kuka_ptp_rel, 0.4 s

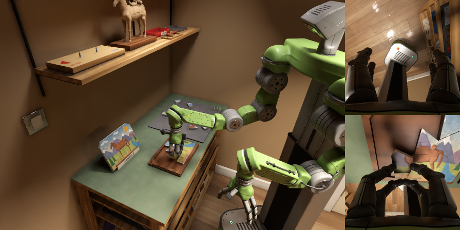R joints 2 0 58 49 125 143 -118, 534 -207 879, -5 2 -100, -50 -86 1, 27, tips 19 -20 147, 18 23 147, -18 6 142, -18 -5 141. L joints -4 -47 75 90 108 161 -129, 357 181 908, 0 0 -100, 49 -87 0, 126, tips 18 74 147, 18 -74 147, -18 -74 147, -18 74 147. Torso joints 711. Base. Camera 714 683 1680, -14 -84 -52, -99 16 1

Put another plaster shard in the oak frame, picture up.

R: PTP_REL {A1 -0.10, A2 0.23, A3 -1.22, A4 0.41, A5 0.95, A6 -1.17, A7 0.64}
R: GRIP(12.3)
